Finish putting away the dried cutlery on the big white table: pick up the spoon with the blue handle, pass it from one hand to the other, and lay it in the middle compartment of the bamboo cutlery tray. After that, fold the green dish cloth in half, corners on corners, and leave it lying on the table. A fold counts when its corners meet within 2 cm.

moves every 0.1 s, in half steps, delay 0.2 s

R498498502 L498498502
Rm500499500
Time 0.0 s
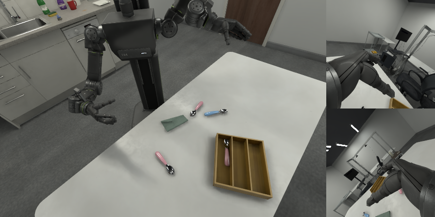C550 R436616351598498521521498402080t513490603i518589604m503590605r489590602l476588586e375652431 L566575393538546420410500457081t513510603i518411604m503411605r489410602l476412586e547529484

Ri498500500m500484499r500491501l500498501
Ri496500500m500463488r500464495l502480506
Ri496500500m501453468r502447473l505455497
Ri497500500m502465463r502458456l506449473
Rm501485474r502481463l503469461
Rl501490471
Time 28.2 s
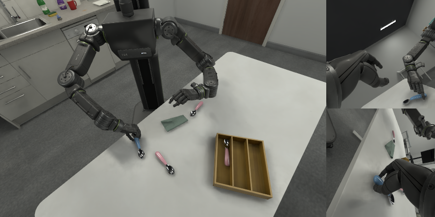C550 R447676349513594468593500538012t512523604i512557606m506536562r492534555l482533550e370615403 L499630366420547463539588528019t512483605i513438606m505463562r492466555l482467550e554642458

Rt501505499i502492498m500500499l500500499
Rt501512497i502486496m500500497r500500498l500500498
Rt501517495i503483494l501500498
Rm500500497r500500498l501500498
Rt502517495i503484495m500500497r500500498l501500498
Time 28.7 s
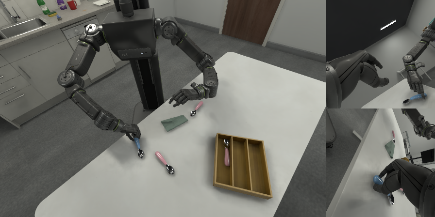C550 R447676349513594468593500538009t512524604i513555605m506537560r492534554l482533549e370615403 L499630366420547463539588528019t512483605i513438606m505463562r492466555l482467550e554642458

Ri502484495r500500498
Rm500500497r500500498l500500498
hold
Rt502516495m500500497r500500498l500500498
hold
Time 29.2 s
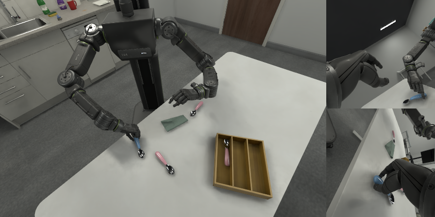C550 R447676349513594468593500538008t512524604i513554605m506537556r492534551l482533546e370615403 L499630366420547463539588528019t512483605i513438606m505463562r492466555l482467550e554642458

R498498502r500501498l500501498 Lt500497500i500503500
R498484502m500501499r500501498 L494502499t500495499i500506499
R498462502 L489504498t500498500i500502500
R500430502t502511497i502489497m500501499r500501499l500501499 L485506497
R503406505502498498500t501507498i501493498e485452489 L483506495i500499500
R518398517506494489500 L480508494
R536400527512488479500m500500501l500500501 L476510493
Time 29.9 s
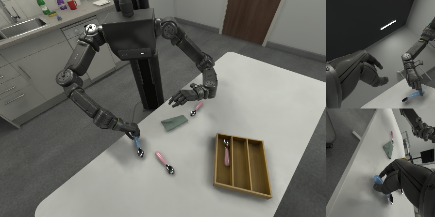C550 R447671349513594468593500538009t513524604i513555605m506538553r492535548l482535543e369613402 L498631365420547463539588528015t512480604i513441606m505463562r492466555l482467550e553643457

R555416537516482470500t500509498i501491498 L474512491
R564432542519478465500t501511497i502489497r499501500 L474512491
R569444545519476463500t501513496i502487496l500500499 L476512491
R571450546521478463500t501514496i502486496m500500499r500501499 L478510492
R569452545519478465500t501516495i502484495e542526495 L480510494
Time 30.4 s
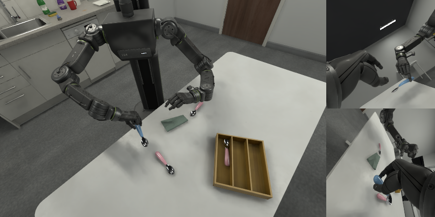C550 R455653355528593477588484545010t513524604i513555605m506538554r492535548l481535544e369609401 L494633363420547463539588528015t512480605i513441605m505463562r492466555l482467550e551645455

R564456542518480468500e542522495 L483508495
R552464534515482472500t501514496i503486496
R540470526512486477500t500509498i501491498 L494500499
R522482518t500507498i501493498
Rm500500501r500500501l501500501
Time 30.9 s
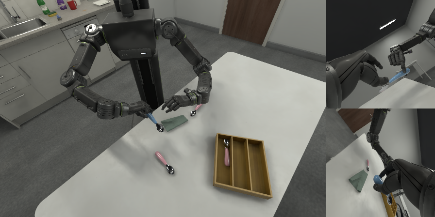C550 R470643364552585495573458554009t513524604i513555605m506538553r492536547l481535543e377614400 L490635361420547463539588528015t512480605i513441605m505463562r492466555l482467550e549646453

R501498506502500498500i501492498
R498498502
hold
hold
hold
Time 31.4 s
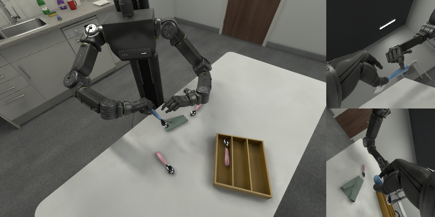C550 R473641366557582500569452555010t513524604i512555605m506538553r492536548l482535543e379615400 L490635361420547463539588528015t512480605i513441605m505463562r492466555l482467550e549646453

hold
L495498503
hold
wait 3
L487508497507496505500
L474518491512494508500e489506494
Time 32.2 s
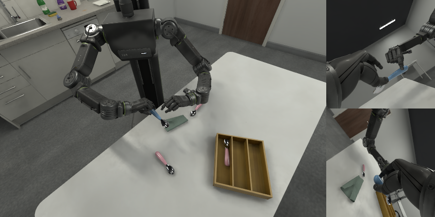C550 R473641366557582500569452555010t513524604i512555605m506538553r492536548l482535543e379615400 L490635361420547463539588528015t512480605i513441605m505463562r492466555l482467550e548646453

L460526486514492509500
L458526484509494506500
L460522486507496505500
L467516489
L480510492
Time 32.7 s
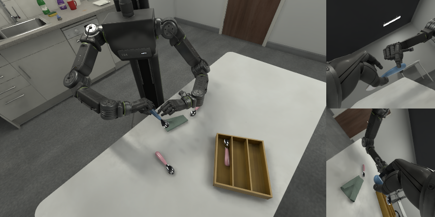C550 R473641366557582500569452555010t513524604i512555605m506538553r492536548l482535543e379615400 L484639359419546463533587536015t512480605i513441605m505463562r492466555l482467550e546648452

L489504498
hold
hold
Lt500497500i500503500
Lt500494500i500505500
Li500505500
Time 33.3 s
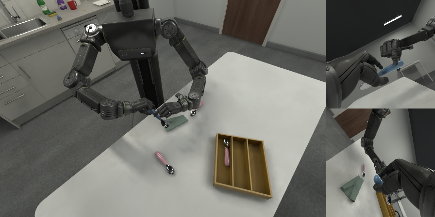C550 R473641366557582500569452555010t513524604i512555605m506538553r492536548l482535543e379615400 L481641357419546464533587537015t512480605i513441605m505463562r492466555l482467550e543650451

Lt500495500i500505500
Lt500495500i500505500
Lt500495500i500505500
Lt500495500i501506500
Lt500498500i500504500
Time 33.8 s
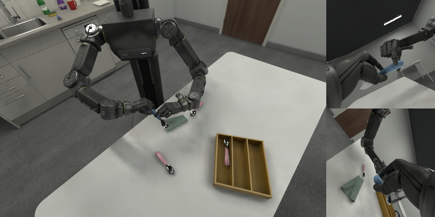C550 R473641366557582500569452555010t513524604i512555605m506538553r492536548l482535543e379615400 L481641357419546464533587537004t513472605i513449606m505463562r492466555l482467550e543650451

Lt501495498i501506498m500500499l500500499
Lt501490496i502510496m500500497r500500498l501500498
Lt501487495i502512495
Lm500500497r500500497l501500498
Lm500500497l501500498
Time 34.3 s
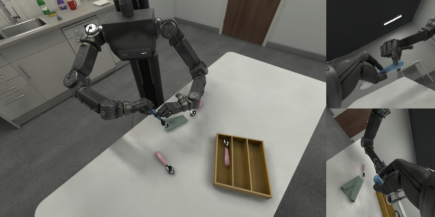C550 R473641366557582500569452555010t513524604i512555605m506538553r492536548l482535543e379615400 L481641357419546464533587537001t513471604i513452606m505463561r492466554l482467549e543650451

Lr500500498
Lt501488496m500500497r500500498l500500498
hold
Lm500500498r500500498l500500498
Lm500500498r500500498
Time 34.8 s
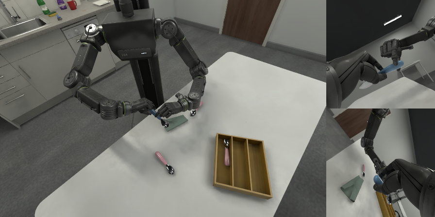C550 R473641366557582500569452555010t513524604i512555605m506538553r492536548l482535543e379615400 L481641357419546464533587537000t513470604i513452605m505463556r492466551l483467546e543650451

hold
Rt500504499i501496499
Rt499500500i500499500 Lm500499498r499499499l500499499
Rt500499500i500501500
Rt500498500i500502500
Rt500498500i500502500
Rt500497500i500503500 Lr500499499l500499499
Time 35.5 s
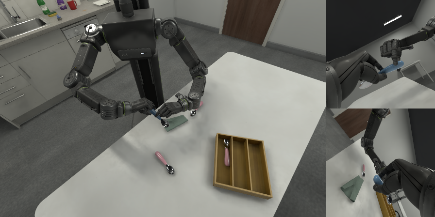C550 R473641366557582500569452555012t512522604i512556606m506538553r492536548l482535543e379615400 L481641357419546464533587537001t513470604i513452605m505462553r492466548l482466544e543650451

Rt500495500i500505500m500499503r500500501l500499501
Rm500500505r500498505l500500503
Rm499500505l500499503
Rm499500505r500499502
Rm500499504r500500502l500500501
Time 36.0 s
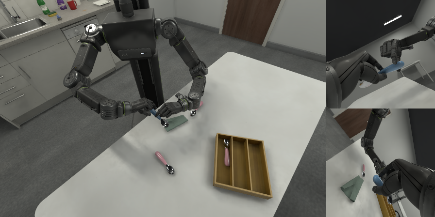C550 R473641366557582500569452555019t512518604i512562606m506537556r492535549l482534545e379615400 L481641357419546464533587537001t513470604i513452605m505462553r492465547l482465543e543650451

Rm500500502l500500501
R495492503m500500501l500500501
R486480503m500500501r500500502l500500501
R476464501l500500501
R465452501r500499502l501499502
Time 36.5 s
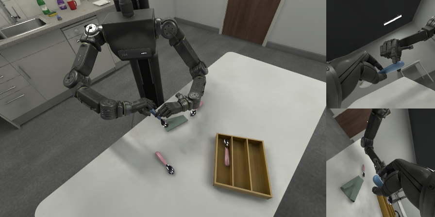C550 R473640366557582500569452555020t512517604i513563606m505537561r492534554l482534547e379615400 L481641357419546464533587537001t513470604i513452605m505462553r492465547l482465543e543650451

R466454503 Le491506498
R476470503l500500501 Le474518501
Rl500500501 Le453530502
R495492503 L500498500500498500500e442536504
R484486503504506501500 L511500496502490500500e451532508
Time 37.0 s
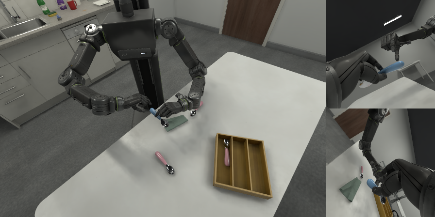C550 R467633366557582500569452555020t512517604i513563606m505537562r492533556l482533549e374612400 L481641357419546464533587537001t513470604i513452605m505462553r492465547l482465543e542651451

R472478504507514503500 L525500491506482501500e472520514
R471482506511522504500 L542500485511472502500
R475494507511526504500 L553500481515464503500
R483508508513528503500e460494515 L563500477515458503500
R487514507513528505500e464494514 L566500474517456503500
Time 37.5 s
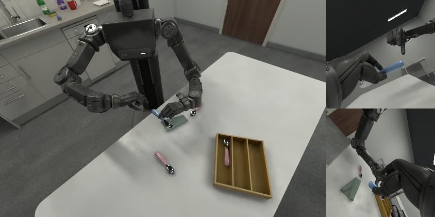C550 R464630366556583499574451547020t512517604i513563606m505537562r492533556l482533550e369611402 L485641355423547457528586544001t513470604i513452605m505462553r492465547l482465543e534656454

R487514507513528505500 L566500474517454503500
R485514507513528505500 L566500474517454503500
R485512507513530505500 L566500474517454503500
R487514507513530505500 L566498474517456503500e542468505
R487512507513530505500 L564496474515456503500
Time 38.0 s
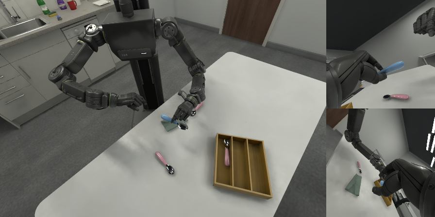C550 R461633367552585496583451526020t512517604i513563606m505537562r492533556l482533550e361610405 L499642349438552441510579560001t513470604i513452605m505462553r492465547l482465543e542653459

R487514507513528505500 L566496472515456505500
R485514507513528503500 L566498472517454505500
R485514505513528503500 L567502469519452504500
R487514505513528505500 L570504471519452504500
R487514505513528505500 L570504471519452504500
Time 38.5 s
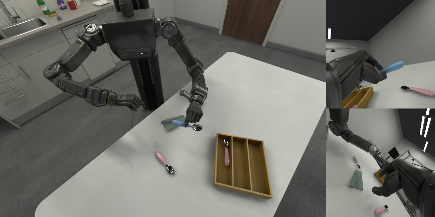C550 R458636368548588494588452503020t512517604i513563606m505537562r492533556l482533550e355607407 L514641342456558431488572568001t513470604i513452605m505462553r492465547l482465543e539654459

R487512507513528505500e484456501 L568504471519452504500
R487512507513528505500 L566502472519452502500t502488496r500499499e435508446
R487512507513530505500 L565502470519452502500e462498447
R487514507514530507500 L567500469519454502500e481490447
R487514507514530507500 L567500469519454504500e481484441
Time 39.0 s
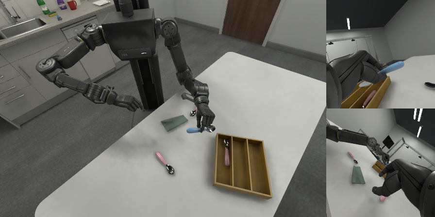C550 R455639368543590493588456480020t512517604i513563606m505537562r492533556l482533550e351600408 L528642336478566428463562569001t513470604i513452605m505462553r492464547l482465543e521661451

R488514509513528505500e503448495 L567500469519454504500e485480440
R488512509513528505500e495496503 L565500470519454504500e489476437
R488514509513528505500 L565500468519454504500e498472435
R487512505513530505500 L565500468519452502500e496466431
R486514503513530505500 L567500467519452502500e499460429
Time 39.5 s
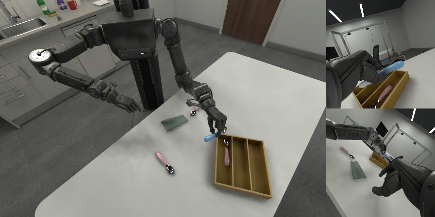C550 R452643370538592494583463459020t512517604i513563606m505537562r492533556l482533550e351588408 L543643329499575434441553561001t513470604i513452605m505462553r492464547l482465543e518657440

R489512504513530505500 L567500467519454502500e501454428
R489514504513530505500 L567502469519454504500e505448427
R489514504513528505500 L567510469519454504500e501444426
R487512505511528504500 L565522470519454504500e499440427
R489510504511524504500 L561548471517458505500
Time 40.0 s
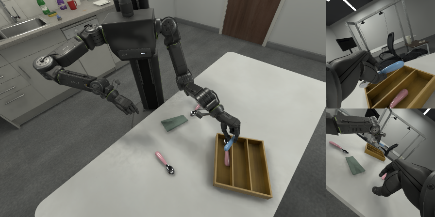C550 R450646370533594496574471439020t512517604i513563606m505537562r492533556l482533550e348597410 L558644323517583446422545544001t513470604i513452605m505462553r492464547l482465543e519650426

R489510506509522504500 L553568472515462505500
R493508504507518503500 L543576479513468503500
R495506505505514503500 L532566485511476504500
L517544494507484503500
hold
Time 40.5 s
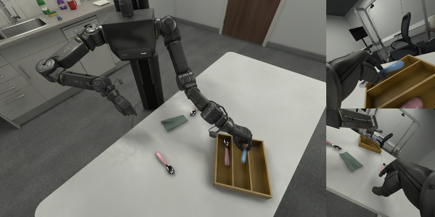C550 R448648371530595497563478426020t512517604i513563606m505537562r492533556l482533550e348601411 L570655317527588462411539525001t513470604i513452605m505462553r492464547l482465543e519638414

R498500502 L500506502
hold
hold
hold
hold
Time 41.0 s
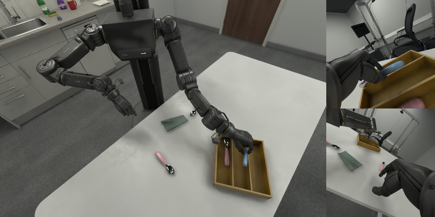C550 R447648371529596497562479424020t512517604i513563606m505537562r492533556l482533550e348602411 L572659316528589465410537522001t513470604i513452605m505462553r492464547l482465543e519634411

hold
R500500502
hold
R501500504502500500500
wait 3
L498516502502500500500
L498534502506500499500
L498550502
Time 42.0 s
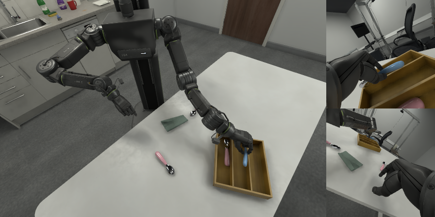C550 R447649371529596498562480424020t512517604i513563606m505537562r492533556l482533550e348602411 L572659316528589465410537522001t513470604i513452605m505462553r492464547l482465543e519634411

L498554502
L498548502
L499538504
L499522504
L499510504
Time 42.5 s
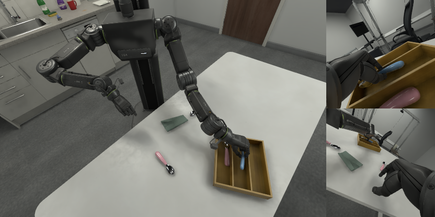C550 R447649371529596498562480424020t512517604i513563606m505537562r492533556l482533550e348602411 L572669316529590467410537523001t513470604i513452605m505462553r492464547l482465543e519633410

hold
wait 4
L500496502
hold
hold
hold
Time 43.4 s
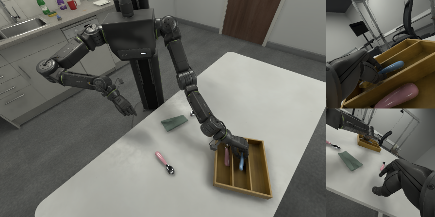C550 R447649371529596498562480424020t512517604i513563606m505537562r492533556l482533550e348602411 L572672316529590467410537523001t513470604i513452605m505462553r492464547l482465543e519633410

Lt501491498i501509497
Lt500497499i500503499
Lt500501500i500499500
Lt500501500i500499500
Lt500502500i500498500
Lt500502500i499498500
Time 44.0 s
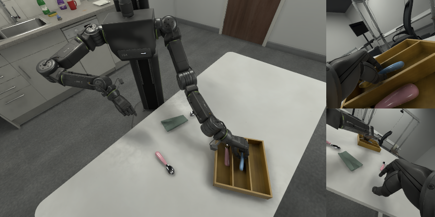C550 R447649371529596498562480424020t512517604i513563606m505537562r492533556l482533550e348602411 L572671316529590467410537523003t513472605i513450606m505462553r492464547l482465543e519633410

hold
Li500498500m500500502r500500501l500500501
hold
Li500498500
L498496502i499497500r500501501
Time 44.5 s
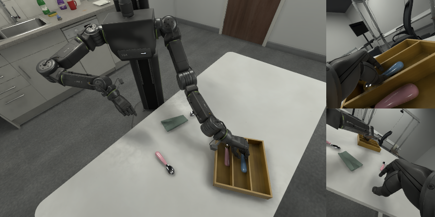C550 R447649371529596498562480424020t512517604i513563606m505537562r492533556l482533550e348602411 L572671316529590467410537523006t513474605i513449605m505462554r492464547l482465543e519633410

L499492504l500501501
L499486504m500501500
L497478507
L495470507
L495462507i500501500m500500502r500500501l501500501
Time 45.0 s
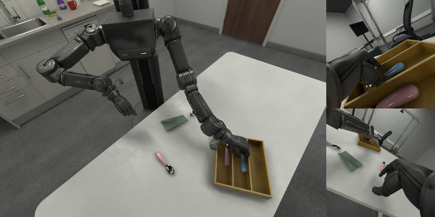C550 R447649371529596498562480424020t512517604i513563606m505537562r492533556l482533550e348602411 L572670316529590467410537523007t513474605i513446605m506462555r492465549l481466544e519633410

L495460507i500501500m500499503r500502502l500500502
L497468507m500500504r500502503l500500503
L497482505m500500503r500500504
hold
Lm500500502r500499503l500500501
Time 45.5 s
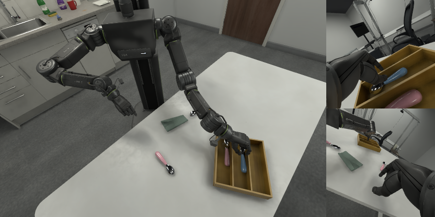C550 R447649371529596498562480424020t512517604i513563606m505537562r492533556l482533550e348602411 L571664317529590467410537523007t513474605i513447605m506463558r492467551l481466547e519635411

Lr500500502l500500501
Lm500500502l501501502
R498496502 L498494502r500500501l501501502
R498484502e502486500 L498482502m500500502e502482498
R500468502e502468500 L498466502e502464498
R500448502e502450498 L500446502e502448498
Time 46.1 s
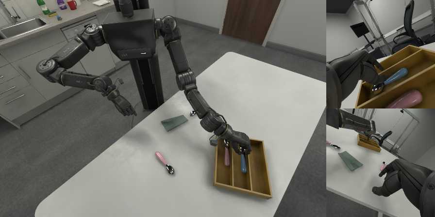C550 R447648371529596498562480424020t512517604i513563606m505537562r492533556l482533550e348602411 L571663317529590467410537523006t513474605i513447605m506463561r492466555l482467550e518635411

R500438502e502442498 L501436504e500444498
R498436502e500442498 L501434504e500444498
R498440500e500446500 L498440502e500444498
R498446500e502448500 L498446502e500444498
R500448502e502448500 L498448502e500444498
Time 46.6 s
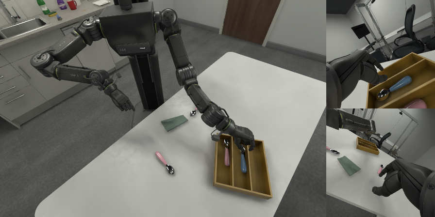C550 R447638371529596498562480424020t512517604i513563606m505537562r492533556l482533550e348593411 L571652317529590467410537523006t513474605i513447605m506463562r492466555l482467550e519627411

R500448502e502448500 L500446502e500444498
R501450504e502450500 L498448502e500446498
R500454502e502452500 L498452502e500446498
R498464502e502458500 L499464504e500448498
hold
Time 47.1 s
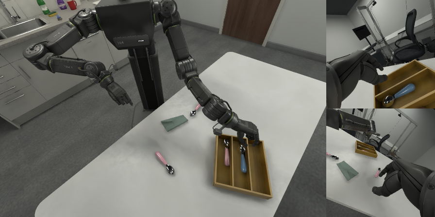C550 R447627371529596498562480424020t512517604i513563606m505537562r492533556l482533550e348582411 L571642317529590467410537523006t513474605i513447605m506463562r492466555l482467550e519616411

hold
hold
R500498502
hold
hold
R509506502t500503500i500495500 L492498510502510498500t500504500i500497500
